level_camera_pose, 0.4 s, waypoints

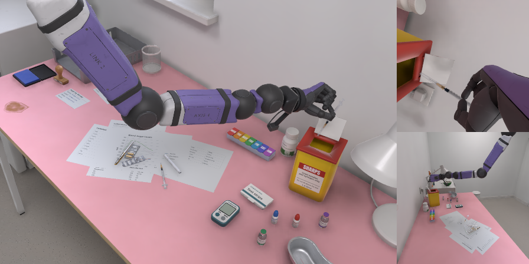R 416 689 943, 91 33 -25, 27 0 96, 0, tips 18 39 104, 20 54 102, 7 32 73, -8 29 66, -17 31 58. Base. Camera 1732, 3 63 77, 100 -4 0
R604672486591533475527500596000t500500500i500500500m500500500r500500500l500500500 B500500500

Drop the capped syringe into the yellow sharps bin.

Rt500503498i501497498r500500498l501499501 B500471500
